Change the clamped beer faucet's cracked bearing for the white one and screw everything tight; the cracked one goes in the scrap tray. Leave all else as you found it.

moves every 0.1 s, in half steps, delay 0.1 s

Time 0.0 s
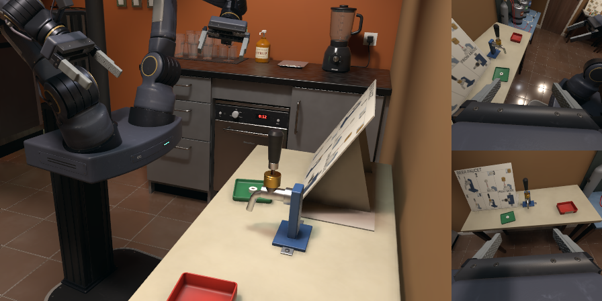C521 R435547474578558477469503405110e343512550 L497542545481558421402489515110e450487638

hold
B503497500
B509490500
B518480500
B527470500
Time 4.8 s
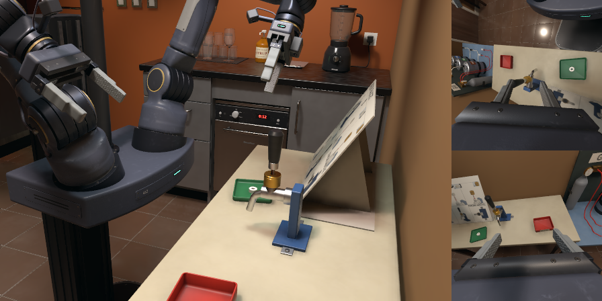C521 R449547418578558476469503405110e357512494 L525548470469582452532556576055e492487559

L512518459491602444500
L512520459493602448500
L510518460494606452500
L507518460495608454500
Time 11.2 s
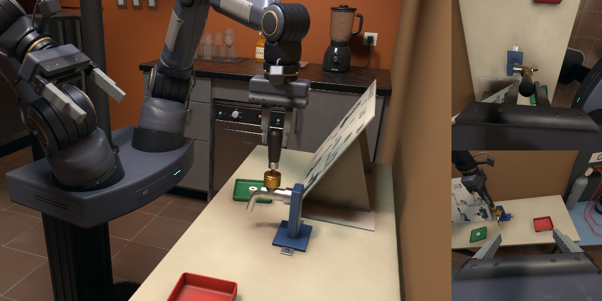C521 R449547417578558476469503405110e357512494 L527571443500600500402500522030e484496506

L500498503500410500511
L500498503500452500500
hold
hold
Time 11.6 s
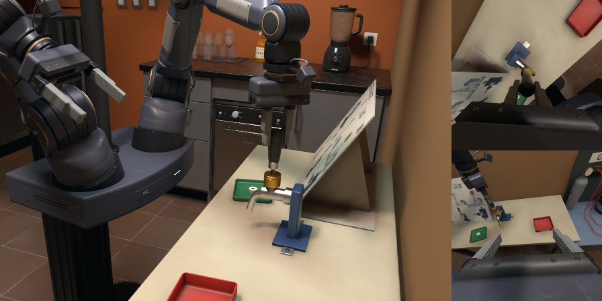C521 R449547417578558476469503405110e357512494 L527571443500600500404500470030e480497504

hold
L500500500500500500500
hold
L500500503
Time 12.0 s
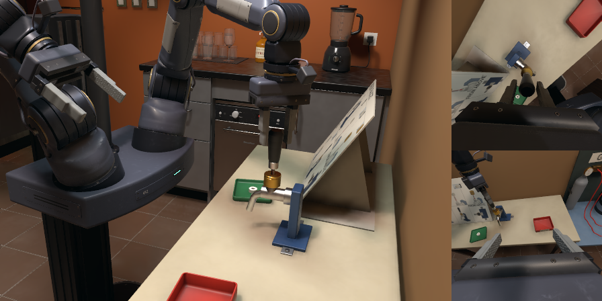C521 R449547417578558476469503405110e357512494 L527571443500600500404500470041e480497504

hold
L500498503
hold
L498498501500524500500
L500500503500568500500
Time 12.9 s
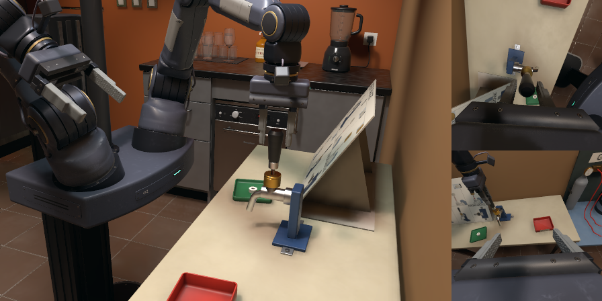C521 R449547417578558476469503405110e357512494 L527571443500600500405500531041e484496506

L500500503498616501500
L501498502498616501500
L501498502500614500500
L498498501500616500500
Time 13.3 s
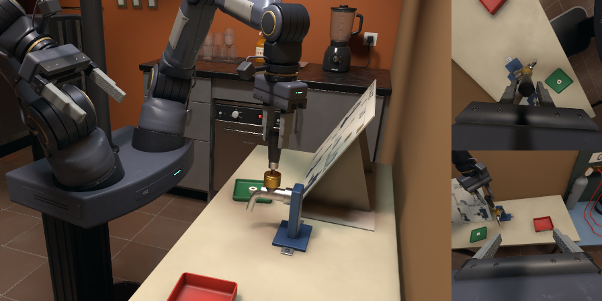C521 R449547417578558476469503405110e357512494 L527571443500600500458500591041e490496510

L498500501500616500500
L500500503500614500500
L500498503500616500500
L500498503500616500500
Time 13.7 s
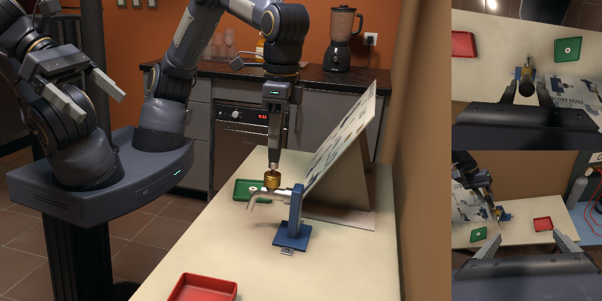C521 R449547417578558476469503405110e357512494 L527571443500600500539500592041e495497513

L498498501500616500500
L498500501500616500500
L500500503500614500500
L500500503500618500500
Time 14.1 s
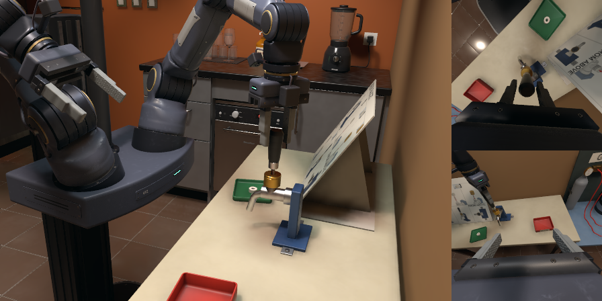C521 R449547417578558476469503405110e357512494 L527571443500600500594500535041e500499515

L498498501500616500500
L498498501500614500500
L498500501500616500500
L500500503500618500500
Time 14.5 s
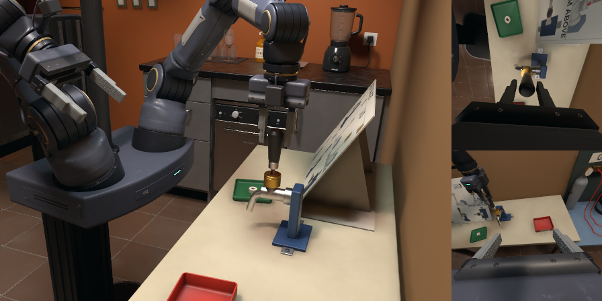C521 R450547417578558476469503405110e357512494 L527571443500600500589500454041e505501517

L500500503500614500500
L500498503500614500500
L498498501500592500500
L500498500500548500500
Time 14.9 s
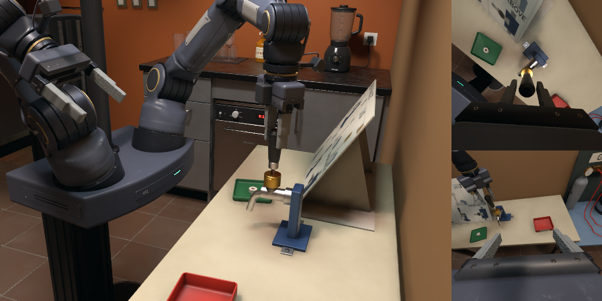C521 R450547417578558476469503405110e357512494 L527571443500600500526500404041e509503519

hold
hold
L500500503500500500481
hold
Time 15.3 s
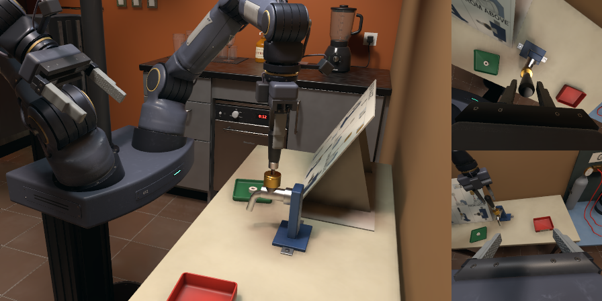C521 R450547417578558476469503405110e357512494 L527571443500600500505500400041e510504519

L498498501
hold
hold
hold
L498498501500474500500
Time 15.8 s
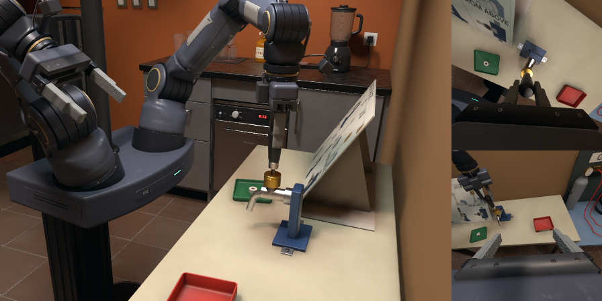C521 R450547418578558476469503405110e357512494 L527571443500600500505500400030e510504519

L497498502500430500500
L498498501499398498500
L498498501499388498500
L498498501500384500500
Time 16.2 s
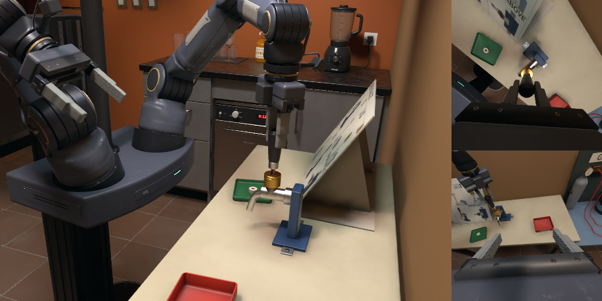C521 R450547417578558476469503405110e357512494 L527571443500600500545500410030e508503518

L498498501500384500500
L498498501499384498500
L498498501499384498500
L500498500500384500500
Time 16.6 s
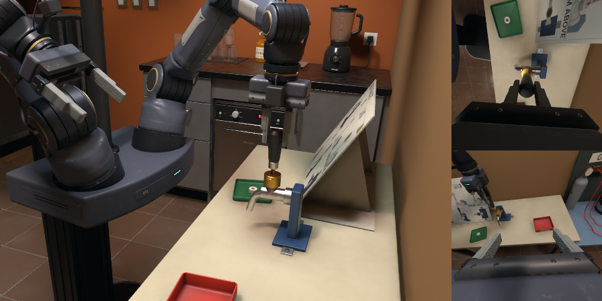C521 R450547418578558476469503405110e357512494 L527571443500600500596500472030e503500516

L500498500500386500500
L500498500502386499500
L500498500502386499500
L500498500500382497500
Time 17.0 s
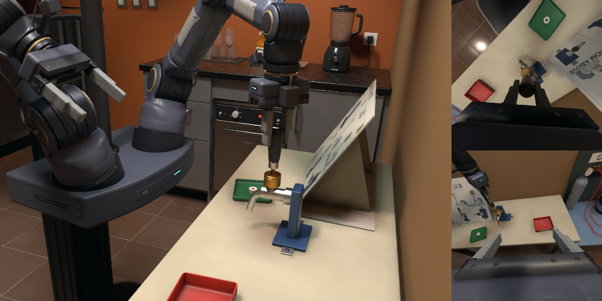C521 R449547418578558476469503405110e357512494 L527571443499600500586500551030e499498514

L501498502500384497500
L501498502500386497500e483496490
L501498502502386499500
L501498502500386500500
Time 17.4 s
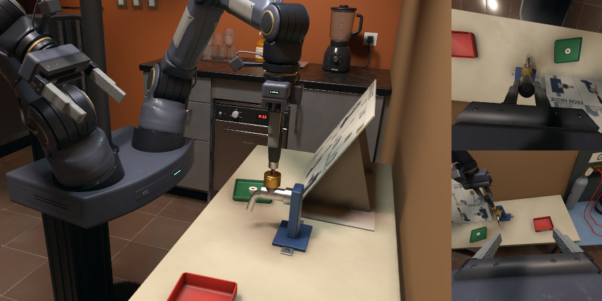C521 R449547417578558476469503405110e357512494 L527571443500600500519500598030e494497512

L501498502500384500500
L501498502502386499500
L500498503502382499500
L500498503500384500500
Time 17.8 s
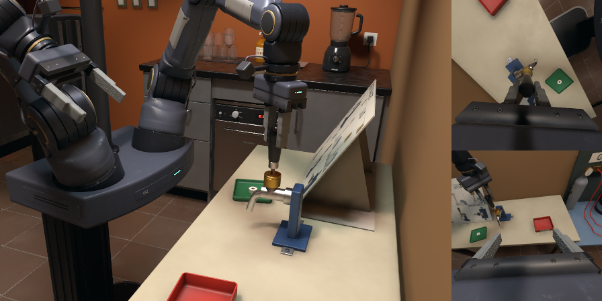C521 R449547417578558476469503405110e357512494 L527571443500600500441500581030e489496510

L500498503500386500500
L500498503500382500500
L500498503500386500500
L500498503500410500511
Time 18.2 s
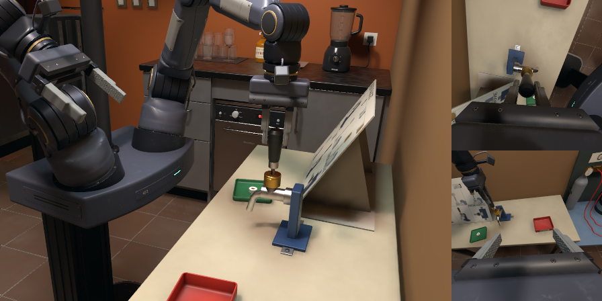C521 R449547417578558476469503405110e357512494 L527571442500600500401500511030e484496506

L500498503500452500500
hold
hold
hold
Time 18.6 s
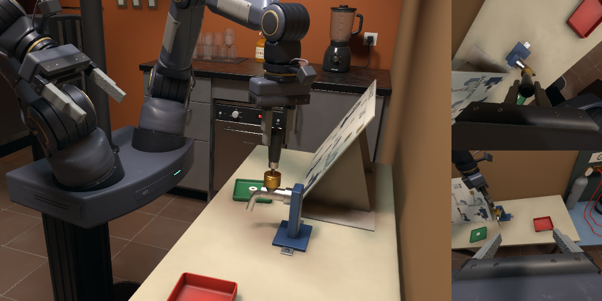C521 R449547417578558476469503405110e357512494 L527570443500600500405500470036e481497504

hold
hold
hold
L500500503500546500500
L500500503500592500500
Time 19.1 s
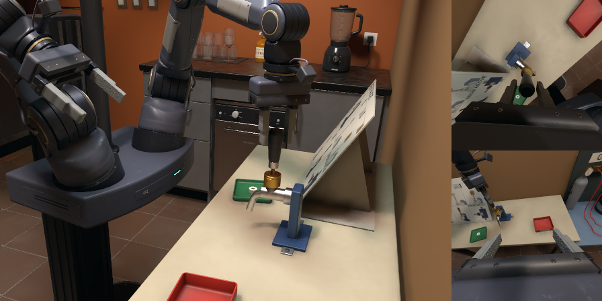C521 R449547417578558476469503405110e357512494 L527570443500600500404500472041e481497504

L500498503500616500500
L500498503500614500500
L500498503500614500500
L500498503500614500500
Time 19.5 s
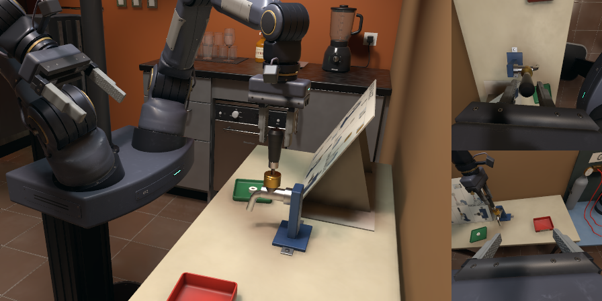C521 R449547417578558476469503405110e357512494 L527570443500600500413500550041e486496507

L498498501500616500500
L498500501501618502500
L500500503501616502500
L500498503500616500500
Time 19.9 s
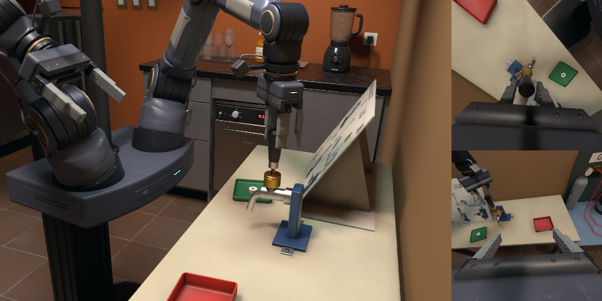C521 R449547417578558476469503405110e357512494 L527570443500600500479500598041e491497511

L500498503500614500500
L498498501500616500500
L501500502500616500500
L500500503500616500500
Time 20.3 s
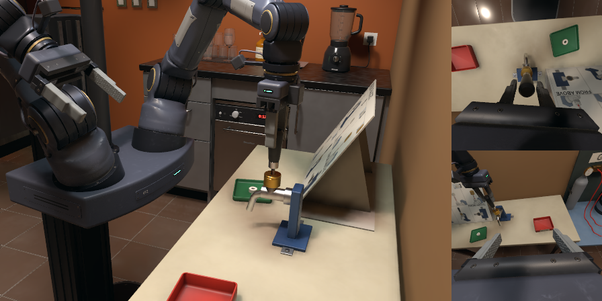C521 R449547417578558476469503405110e357512494 L527570443500600500557500582041e496498513

L500498503500616500500
L498498501500618500500
L500498500500618500500
L500500503501614502500
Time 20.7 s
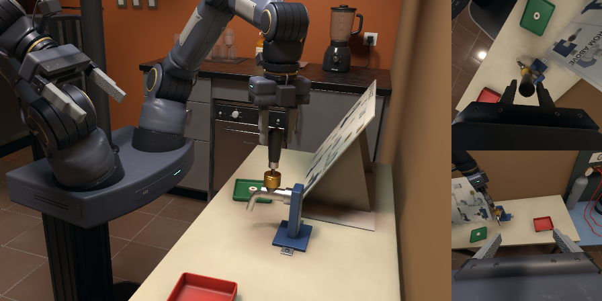C521 R449547417578558476469503405110e357512494 L527570443500600500599500514041e501499516

L500500503500616500500
L498500501500616500500
L498498501500614500500
L498498501500616500500
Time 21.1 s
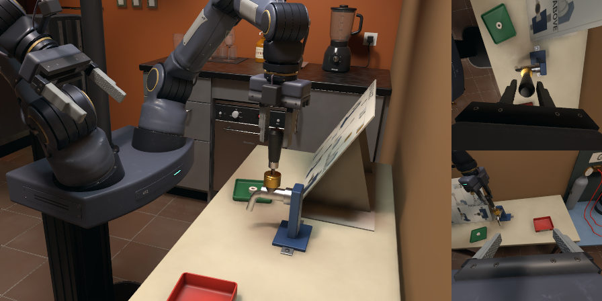C521 R450547418578558476469503405110e357512494 L527570443500600500577500436041e506501517

L500500503500614500500
L500500503500610500500
L500498503500572500500
hold
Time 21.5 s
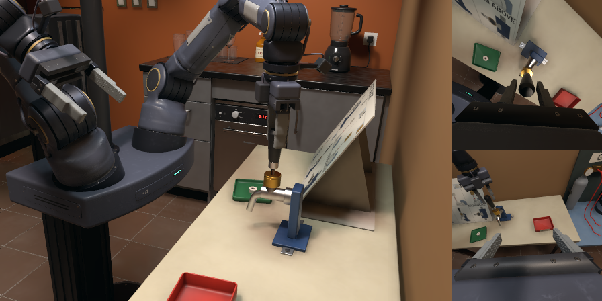C521 R450547417578558476469503405110e357512494 L527570443500600500510500400041e510504519

hold
L498500501500500500481
hold
hold
L498498501
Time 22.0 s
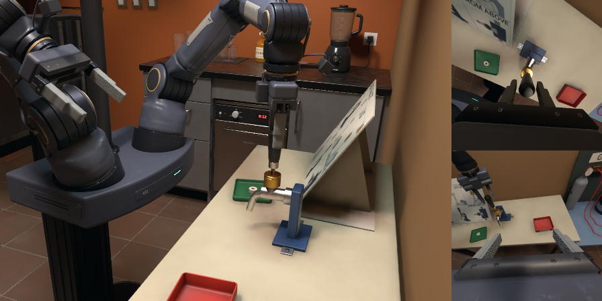C521 R450547417578558476469503405110e357512494 L527571443500600500505500400040e511505519

hold
hold
L498498501500492500500
L498498501500454500500
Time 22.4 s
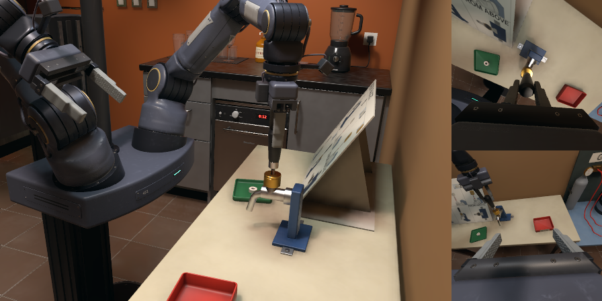C521 R450547417578558476469503405110e357512494 L527570443500600500505500400030e511505519

L498498501500412500500
L498498501499390498500
L498498501499384498500
L498498501500384500500
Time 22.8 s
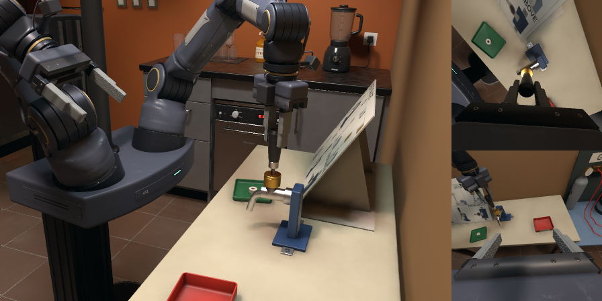C521 R450547417578558476469503405110e357512494 L527570443500600500562500422030e508503518

L498498501500384500500
L498498501499384498500
L498498501499386498500
L498498501500384500500
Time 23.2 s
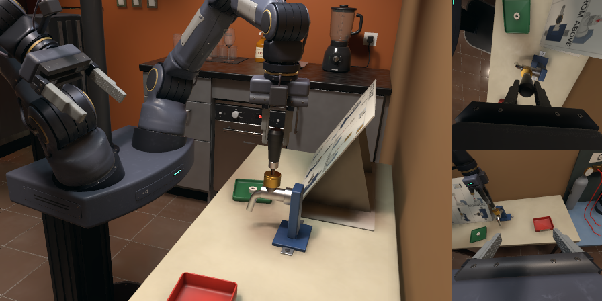C521 R450547418578558476469503405110e357512494 L527570443500600500600500493030e503500516

L498498501500386500500
L500498503502384499500
L500498503502386499500
L500498503502382499500
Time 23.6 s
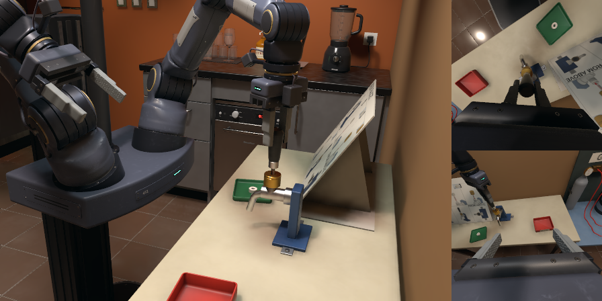C521 R450547417578558476469503405110e357512494 L527570443500600500573500568030e498498514

L501498502502384499500
L501498502502386499500
L500498503502382499500
L500498503502384499500
